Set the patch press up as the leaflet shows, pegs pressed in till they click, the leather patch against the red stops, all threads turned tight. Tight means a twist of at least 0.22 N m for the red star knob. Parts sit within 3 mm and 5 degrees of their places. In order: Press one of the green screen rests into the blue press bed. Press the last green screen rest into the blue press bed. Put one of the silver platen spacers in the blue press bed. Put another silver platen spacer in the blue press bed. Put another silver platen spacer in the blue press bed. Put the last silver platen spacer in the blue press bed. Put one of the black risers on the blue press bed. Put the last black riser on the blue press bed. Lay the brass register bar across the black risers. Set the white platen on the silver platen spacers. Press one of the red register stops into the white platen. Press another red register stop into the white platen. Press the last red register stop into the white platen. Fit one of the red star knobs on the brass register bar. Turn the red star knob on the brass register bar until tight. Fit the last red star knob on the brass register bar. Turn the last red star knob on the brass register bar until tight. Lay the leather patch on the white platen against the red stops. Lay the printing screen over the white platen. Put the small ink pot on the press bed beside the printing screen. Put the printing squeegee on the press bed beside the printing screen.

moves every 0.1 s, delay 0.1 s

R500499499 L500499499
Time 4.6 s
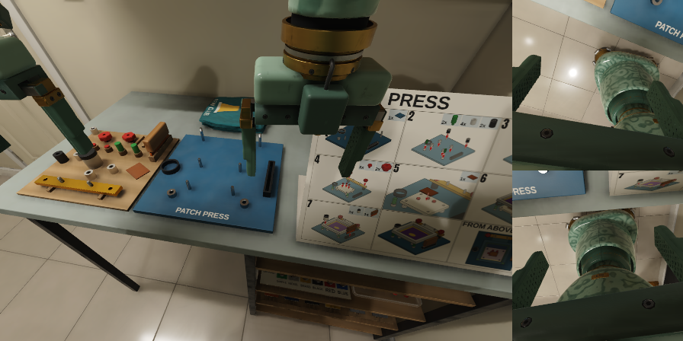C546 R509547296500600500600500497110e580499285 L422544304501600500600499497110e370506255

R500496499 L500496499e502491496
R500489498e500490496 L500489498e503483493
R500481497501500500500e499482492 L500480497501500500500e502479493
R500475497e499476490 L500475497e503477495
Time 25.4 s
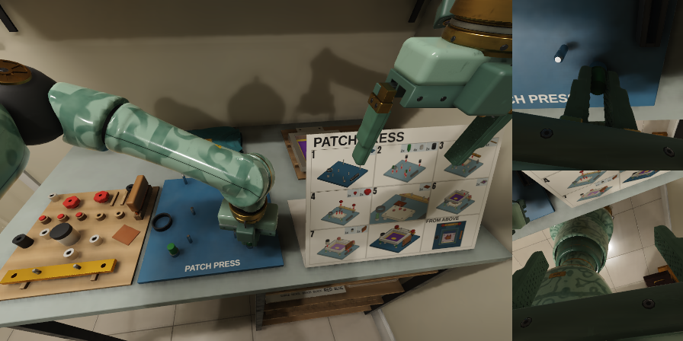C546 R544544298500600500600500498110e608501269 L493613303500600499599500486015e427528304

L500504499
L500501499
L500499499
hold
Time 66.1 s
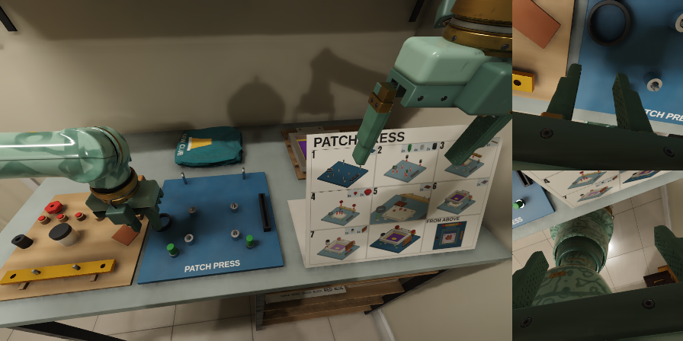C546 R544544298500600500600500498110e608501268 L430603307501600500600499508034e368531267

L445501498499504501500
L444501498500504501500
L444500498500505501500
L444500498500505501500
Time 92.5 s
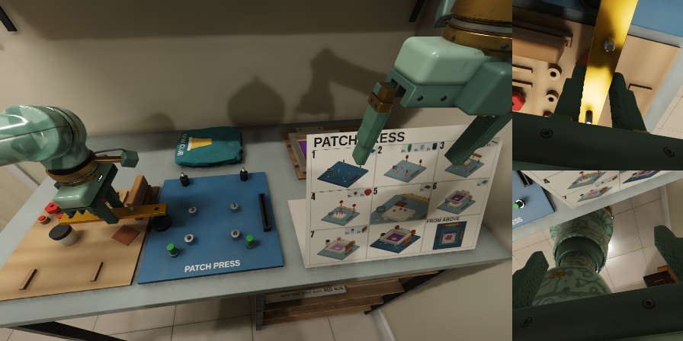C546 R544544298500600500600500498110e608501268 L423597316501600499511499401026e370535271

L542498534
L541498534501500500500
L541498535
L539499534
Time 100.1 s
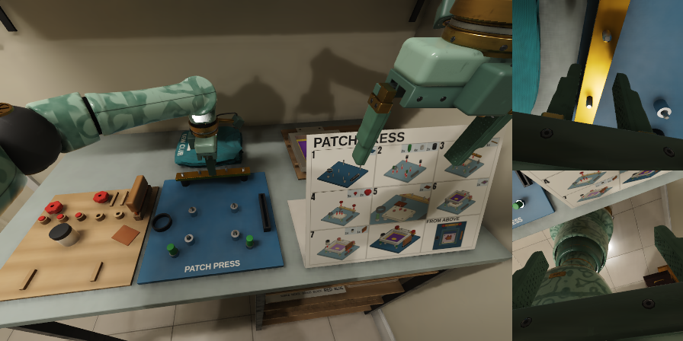C546 R544544298500600500600500498110e608501268 L465600353500600500511500401034e413537302

L491483462
L490487457
L490489455499500499500
L490489454
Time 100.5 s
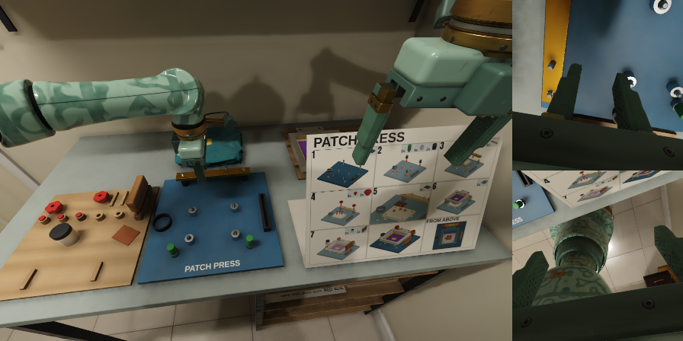C546 R544544298500600500600500498110e608501268 L461594336500600500511500401034e400532297

L490490456
L491491460
L493493469
L495495478
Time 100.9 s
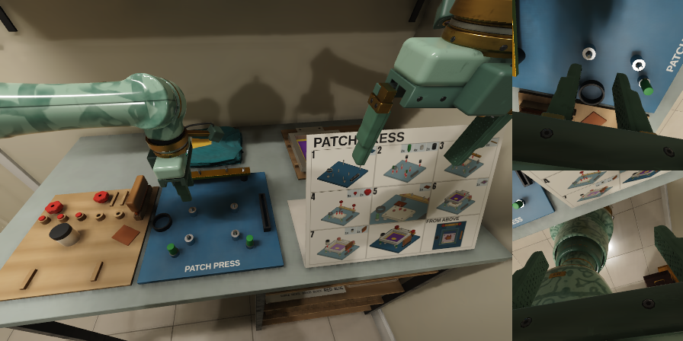C546 R544544298500600500600500498110e608501268 L457590320501600500511500401034e390528291

L497497487
hold
hold
hold
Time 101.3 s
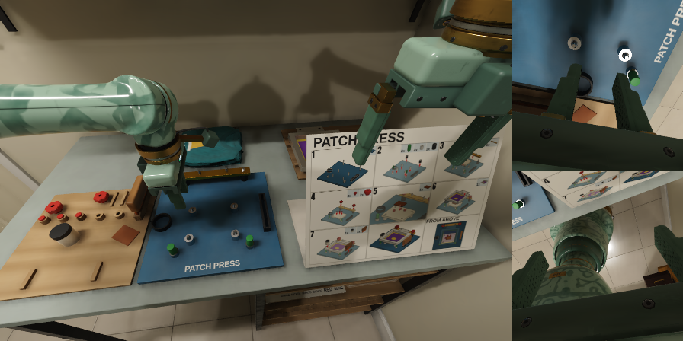C546 R544544298500600500600500498110e608501268 L456590317500600499511499401034e389527289

hold
R500498499 L500498499
R500492498e500497501 L500492499e500491497
R500483498e500491500 L500483499501500499500e501483495
R500477498501500500500e499485499 L501476498e501479494
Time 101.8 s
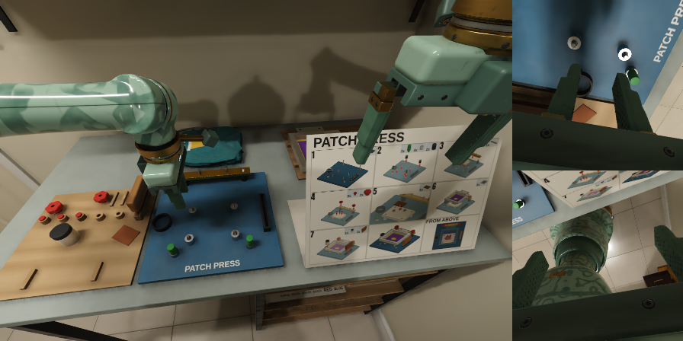C546 R544543298500600500600500498110e608501269 L456589317501600499511499401034e389525289

R500475498e498481498 L500475498e502479495
R500476500e498479497 L500476500e503479495
R500481501e498481498 L500482500e503482496
R500489501e499488500 L500490500e503489498
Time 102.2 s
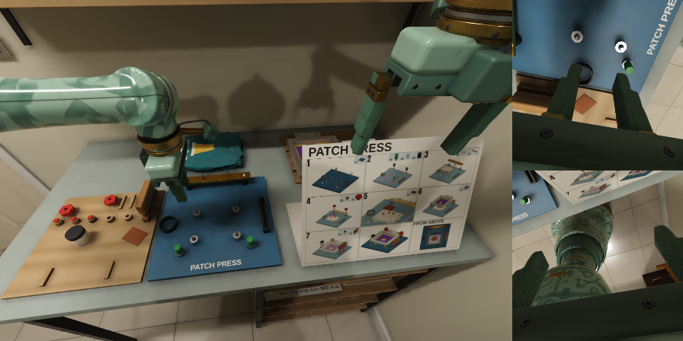C546 R544543302500600500600500498110e608502272 L456589321501600500511500401034e390526291

R500497501 Le502497500
R500501501499500500500
hold
L500498500500500500500
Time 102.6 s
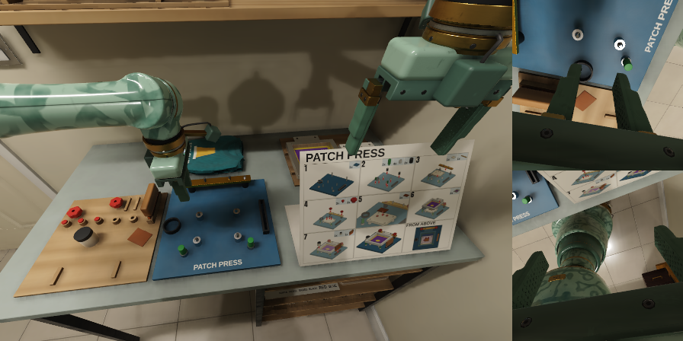C546 R544545304500600499600500498110e607505274 L456591323501600499511499401034e390529292

hold
B500499503
B501497511
B502493523
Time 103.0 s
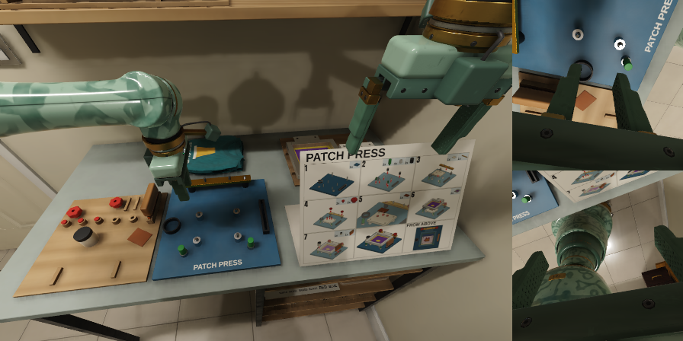C546 R544545304500600499600500498110e607505275 L456590323501600499511499401034e390529291

B504489537
L500500500 B505485549
B506482558
B507480566
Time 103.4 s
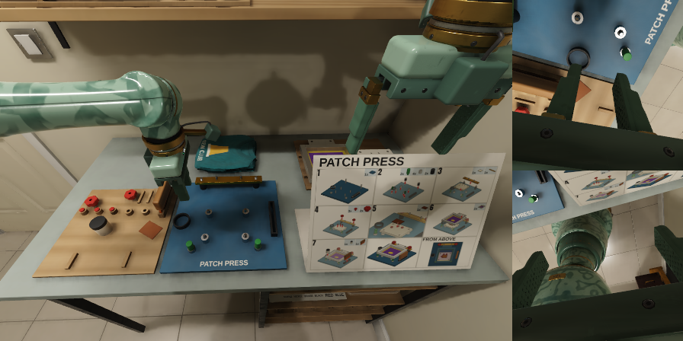C546 R544545304500600499600500498110e607505277 L456591323501600499511499401034e389529290

B508479572
B508478575
B508478575
R500499499 B508478573
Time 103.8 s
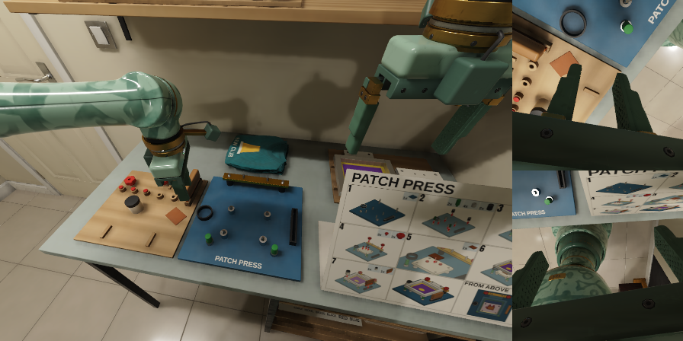C546 R544545304500600499600500498110e607505277 L456591323501600499511499401034e389529289

B507479569
B506481563
B505484553
B505487543
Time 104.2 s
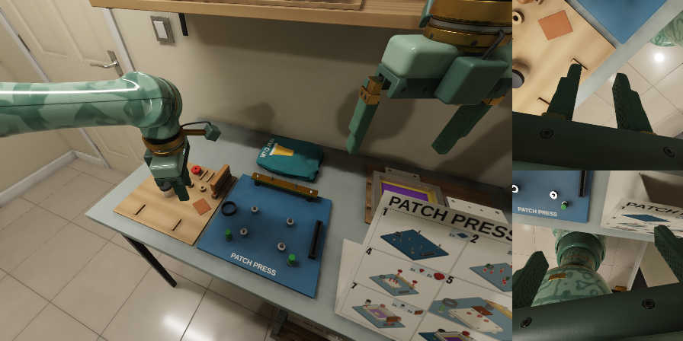C546 R544545304500600499600500498110e607505276 L456591323501600499511499401034e389529290

B503491531
B502495518
hold
hold
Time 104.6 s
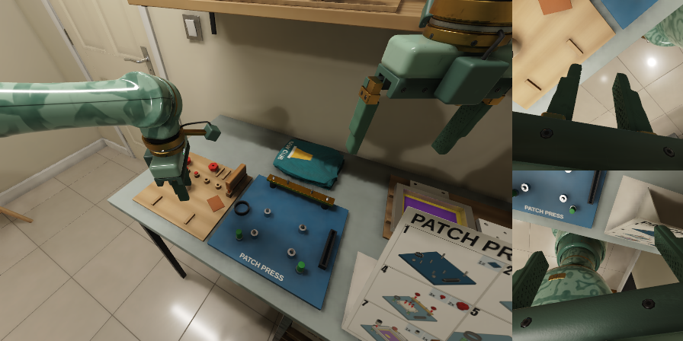C546 R544544304500600499600500498110e607505274 L456591323501600499511499401034e390529292

hold
hold
Re499496498
Re498487492
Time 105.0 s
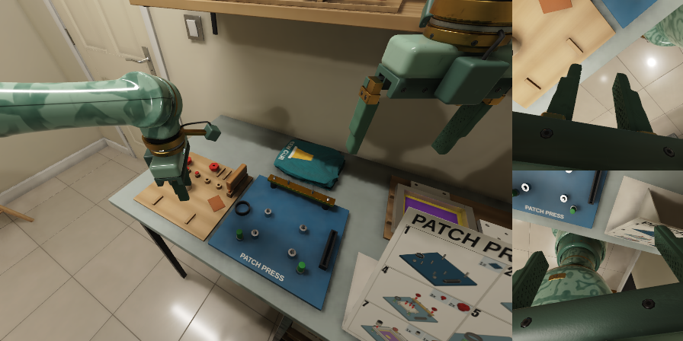C546 R544545304500600499600500498110e607504273 L456591323501600499511499401034e390529292

Re496479487
Re496476484
Re494476484
Re492476483
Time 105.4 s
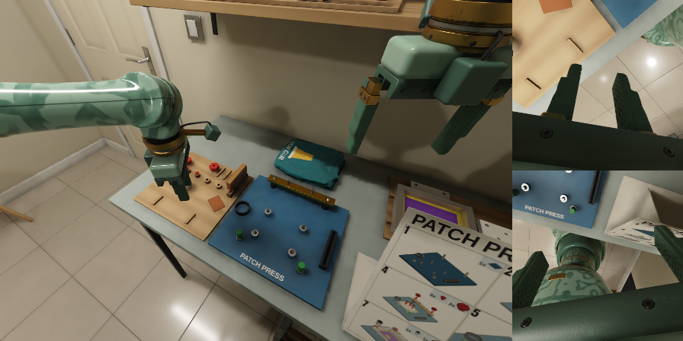C546 R544545304500600499600500498110e606495267 L456591323501600499511499401034e390529292

Re490476483
Re489477484
hold
hold
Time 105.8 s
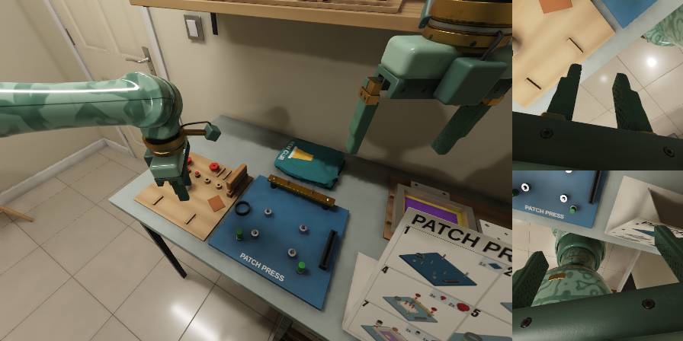C546 R544545304500600500600500498110e602486261 L456591323501600499511499401034e390529292

hold
R495507499500504499500
R489515499500509499500e496507513
R484523501501513499500e494509518
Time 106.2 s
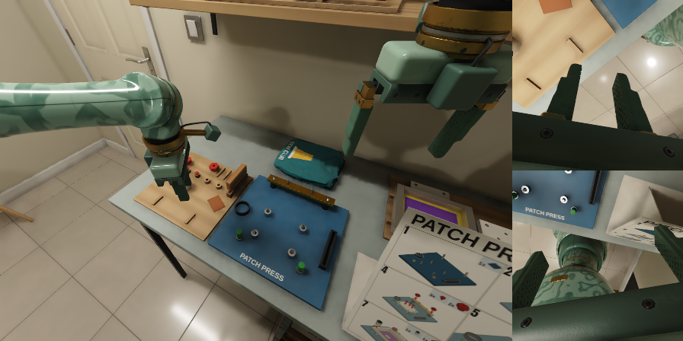C546 R541548304501600499600499492110e601487264 L456591323501600499511499401034e390529292

R484530504501516499500
R486536509501518499500
R489542514502518498500
R495544518502518498500
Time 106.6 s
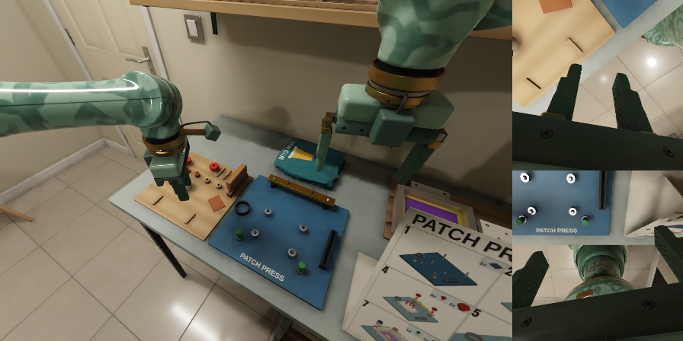C546 R535563308504600500594497467110e595491274 L456590323501600499511499401034e390529292

R501544521501518499500
R508544523501518499500
R514544522502518499500
R521543521502518499500
